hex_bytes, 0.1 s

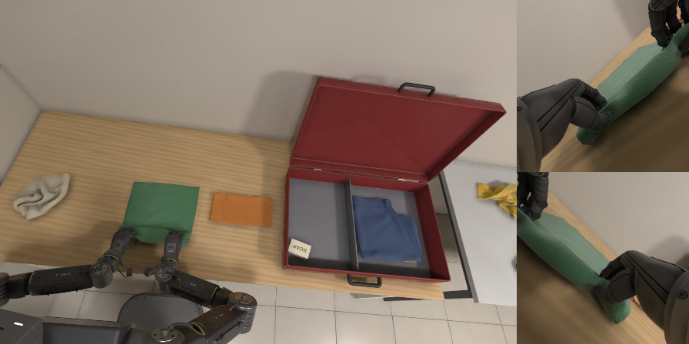R -217 1161 255, 0 90 44, -2 -44 90, 8, tips 13 32 103, 16 52 105, 3 53 105, -11 50 103, -23 48 92. L -379 1162 259, 7 90 43, -15 43 -89, 5, tips 15 -35 102, 18 -52 105, 4 -53 105, -10 -50 103, -23 -49 92. Base. Camera 1965, 11 89 45, 99 -12 0

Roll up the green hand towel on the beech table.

8077AB7C9838813802FFF8008008008008008008008008008008008008008008008098447CF7DB80A7FDFFF7FF7F280080080080080080080080080080080080F800800800800
